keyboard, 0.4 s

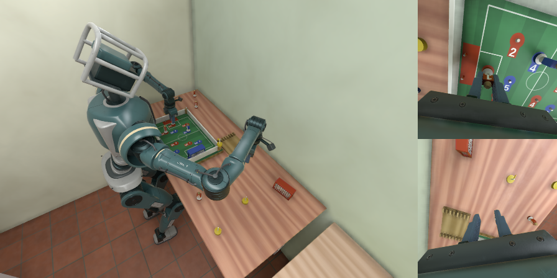R 197 716 577, 0 100 1, -41 1 -91, 32. L -237 859 1009, 0 100 0, 54 0 -84, 21. Base. Camera 925, 1 72 70, 100 -1 0

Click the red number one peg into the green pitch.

L> f18 x21
